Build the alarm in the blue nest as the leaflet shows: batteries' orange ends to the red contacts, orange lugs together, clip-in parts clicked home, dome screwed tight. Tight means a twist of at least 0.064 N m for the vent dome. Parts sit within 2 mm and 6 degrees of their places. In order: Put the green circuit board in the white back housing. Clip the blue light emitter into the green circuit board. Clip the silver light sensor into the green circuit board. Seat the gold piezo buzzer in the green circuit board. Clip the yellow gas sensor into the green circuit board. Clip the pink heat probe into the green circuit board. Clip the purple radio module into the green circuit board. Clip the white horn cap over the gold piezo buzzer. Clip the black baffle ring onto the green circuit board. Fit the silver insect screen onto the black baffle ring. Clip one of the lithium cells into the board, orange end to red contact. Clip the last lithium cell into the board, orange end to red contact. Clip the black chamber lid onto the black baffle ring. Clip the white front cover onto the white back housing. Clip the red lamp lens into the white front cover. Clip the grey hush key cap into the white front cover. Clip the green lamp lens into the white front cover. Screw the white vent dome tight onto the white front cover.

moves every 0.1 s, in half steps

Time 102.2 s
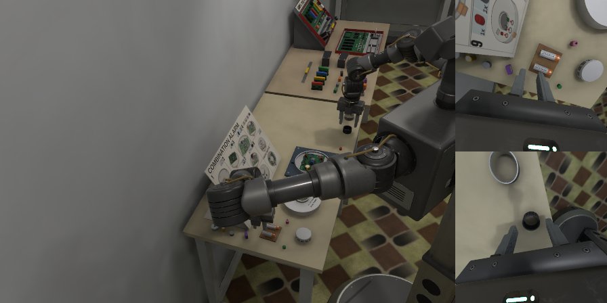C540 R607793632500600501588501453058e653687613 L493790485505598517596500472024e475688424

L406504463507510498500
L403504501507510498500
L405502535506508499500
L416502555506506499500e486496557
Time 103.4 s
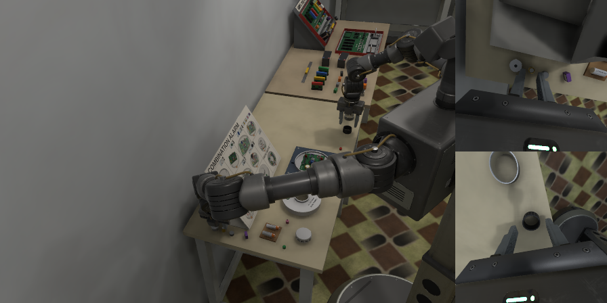C540 R607793633500600501588501453058e653687613 L460793495510597524593500463024e474689432

hold
L500500500500502500500
L500500500
L500500500500500500500
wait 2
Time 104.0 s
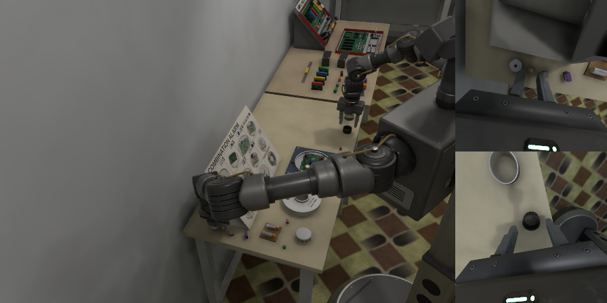C540 R607793633500600501588501453058e653688613 L460793495510597524593500462024e474689432

L502506501
L503514502
L506522502
L504526501
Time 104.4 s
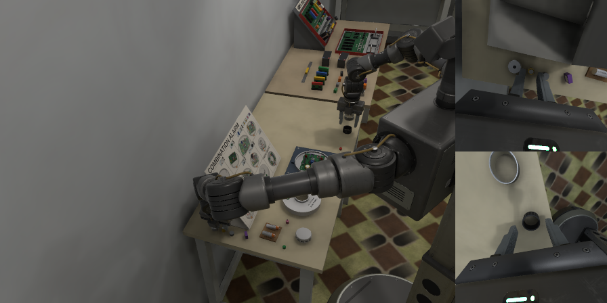C540 R607793633500600501588501453058e653688613 L460796495510597524593500462024e474690433

L502524501
L500516500500500500496
L499508502
L499502502
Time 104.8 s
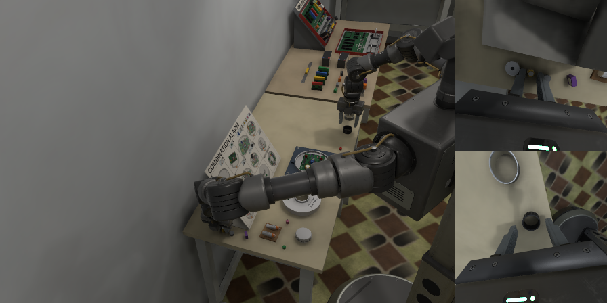C540 R607793633500600501588501453058e653688613 L460800495510597524593499462019e474693435

hold
hold
L500498500502500501487
hold
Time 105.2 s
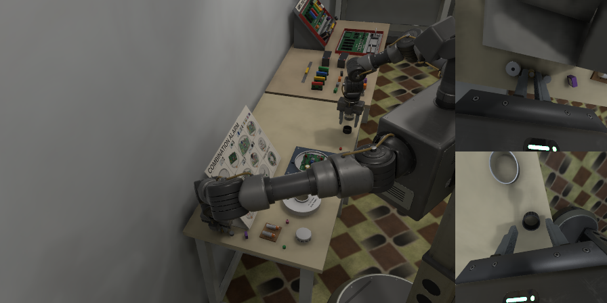C540 R607793633500600501588501453058e653688613 L460800495510597524593500462013e474693435

L500500500500500500500
hold
hold
hold
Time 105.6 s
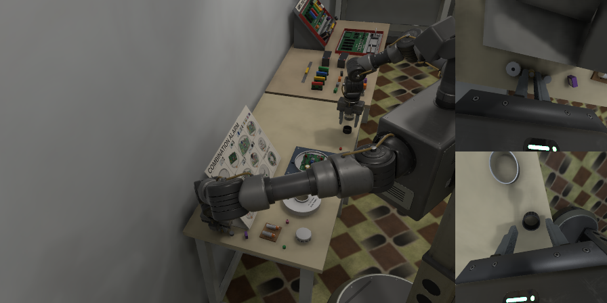C540 R607793633500600501588501453058e653688613 L460800495510597524593500462013e474693435

L500488500
L501474498
L511454491500504500500
L525444479500510500500
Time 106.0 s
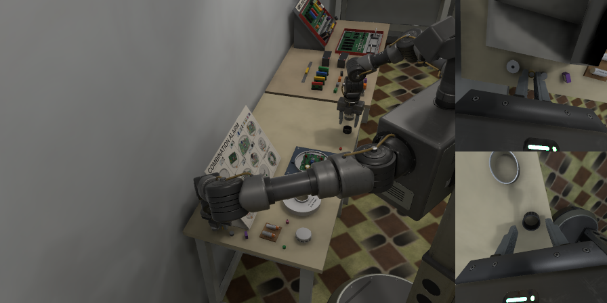C540 R606793633500600500588501453058e653688613 L462793494510597524592500461013e474690432

L552456459500518500500
L578476441500528500500e509476437
L596490439500534500500e512486439
L603494451500538497500e510494455
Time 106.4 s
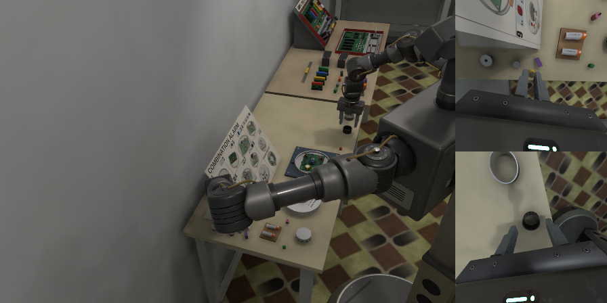C540 R607793632500600501588501453058e653688613 L478788483514597522582501443013e476685420

L607496482498542499500
L605496515498544499500
L598496549498542499500
L586496573498538499500
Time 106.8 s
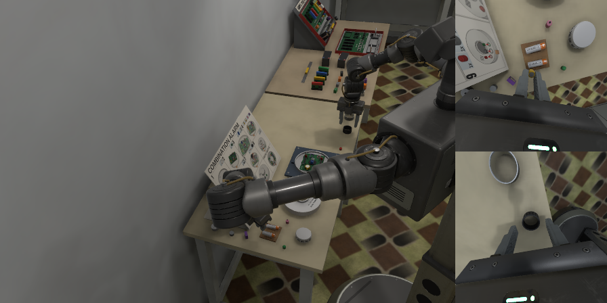C540 R607793632500600501588501453058e654688613 L498787488520597516562500422013e475686424

L575496584500534500500e486500614
L568496590501534498500e494498624
L566494590501532498500
L567496591500532500500
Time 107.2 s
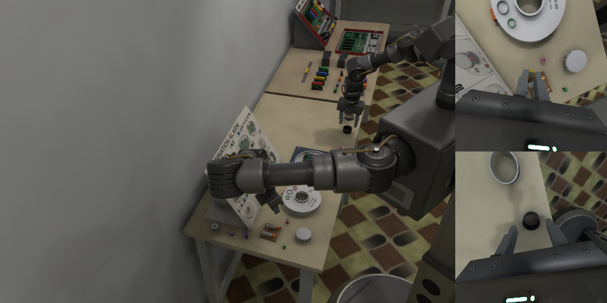C540 R607793633500600501588501453058e653687613 L512787506524597511542500409013e473686448

L569496592500532500500
L566496593500532500500
L564494592500532500500e536498623
L567494591502532501500e544496619
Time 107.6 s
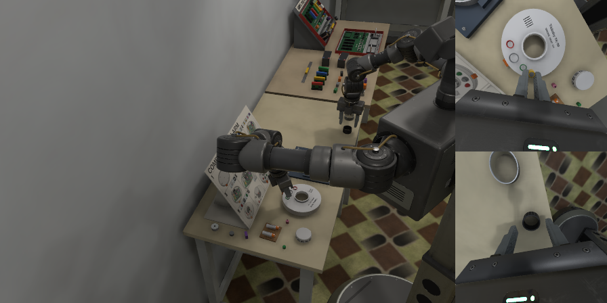C540 R607793633500600501588501453058e653688613 L526786525525597505520499402013e479687474

L566494590502532501500e550496611
L566496590501530498500e557500606
Re496494499 L564496592501530498500e565494607
L564496592500532500500e575496601
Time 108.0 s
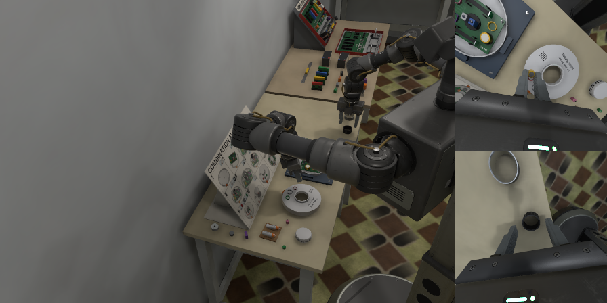C540 R606793633499600500588501453058e653687613 L539785544526596499498500400013e490686497

L564496592502532501500e583494600
L564498589502532501500e587500591
L559498582502528501500e587502581
L554508572500526500500e588506569
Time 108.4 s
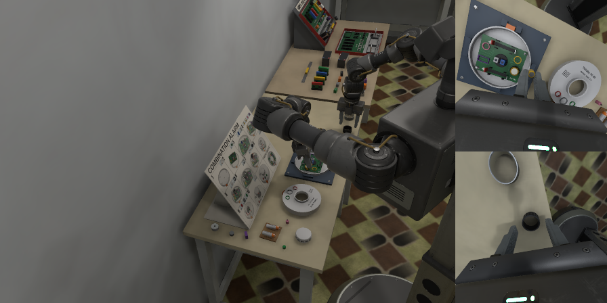C540 R607793633500600500588501453058e653687613 L552785561525597493476500403013e508686516

L537520552500518500500e570510546
L522534531502512501500e549524531
L509534514
L502524504
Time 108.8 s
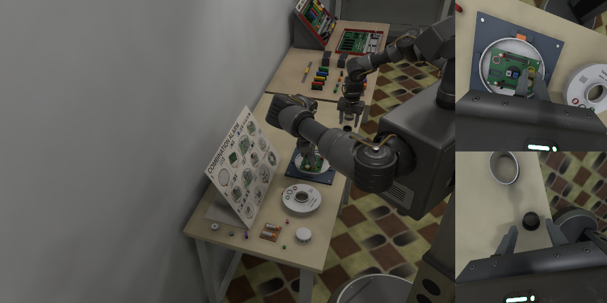C540 R607793633500600501588501453058e653687613 L556791568524597492469500405013e520690523

hold
hold
L500500500
hold
L500500500
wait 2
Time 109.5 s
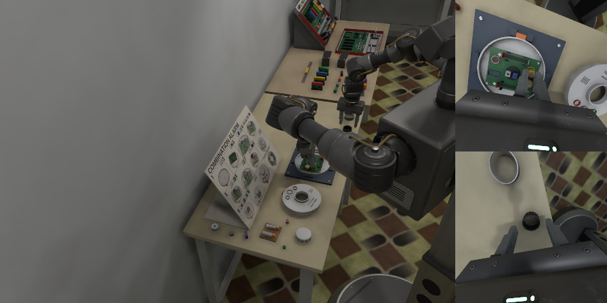C540 R607793633500600501588501453058e653687613 L556792567524597492469500405013e520691523

L499504502
L499510502498500499500
L500512500
L500508500
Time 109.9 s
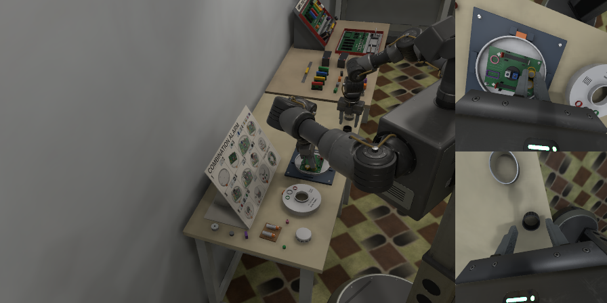C540 R607793633500600501588501453058e653687613 L556793568525597491469499405013e521692524

L500506500
L500508500
L500508500
L500510500
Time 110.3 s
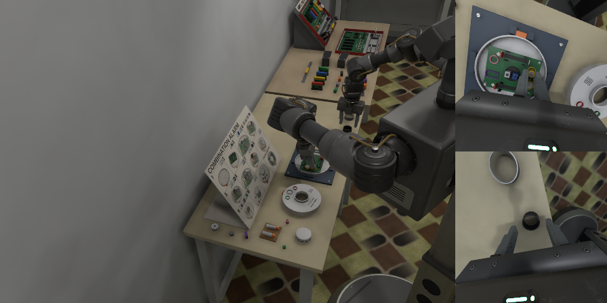C540 R607793632499600501588501453058e653687613 L556794568525597491469500405013e521693524

hold
hold
L500502500
L500496500
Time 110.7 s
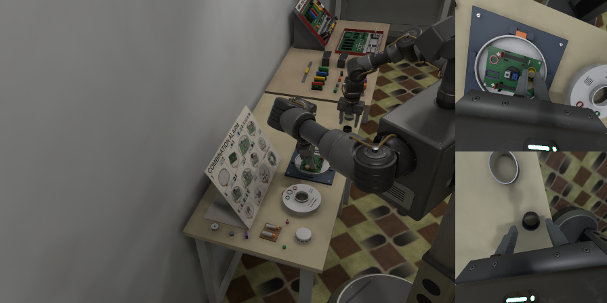C540 R607793632500600501588501453058e653687613 L556794568525597491469500405013e521693524

L500488500
L501482498
L500486497
hold
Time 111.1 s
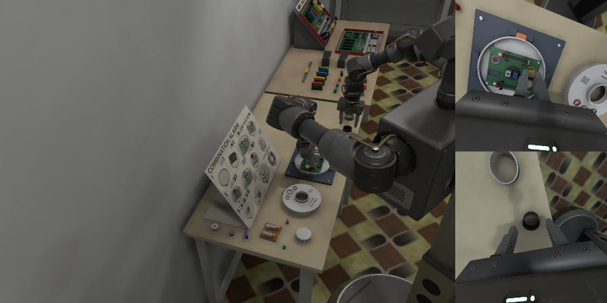C540 R607793632499600501588501453058e653687613 L556792567525597492469500405013e520691523

hold
hold
hold
hold
L500504500
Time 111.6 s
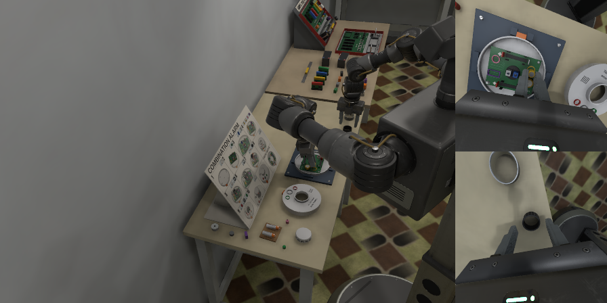C540 R607793633500600501588501453058e653687613 L556792568525597491469499405013e520691523

L500510500
L500512500
L500510500503500500500
L500508500
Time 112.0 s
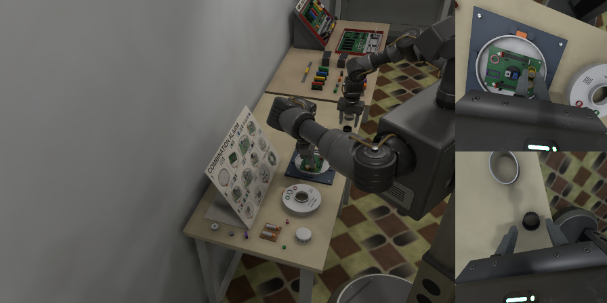C540 R607793633500600500588501453058e653687613 L556794568525597492469500405013e521693523

L501508498
L501508498
L501510498
hold
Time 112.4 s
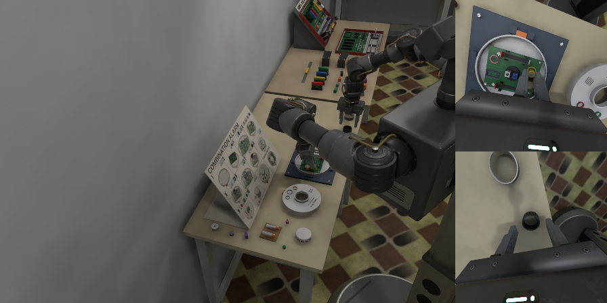C540 R607793632499600501588501453058e653687613 L556794568525597493469501405013e520693523

hold
L500502500
L498496499
L500488500
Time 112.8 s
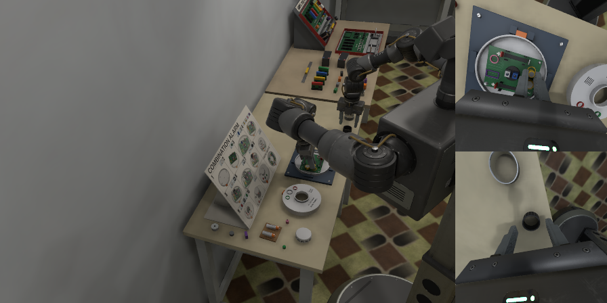C540 R607793633500600500588501453058e653687613 L556794568525597492469501405013e520693523

L501482498
L501486498
hold
hold
